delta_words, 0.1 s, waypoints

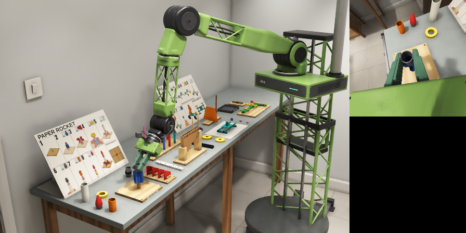R -187 765 1567, -48 63 -61, -79 0 62, 24. Base. Camera 874, -1 32 95, 100 3 0

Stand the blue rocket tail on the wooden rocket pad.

R left 1 down 2 tipaway 0 close 4 B500500500
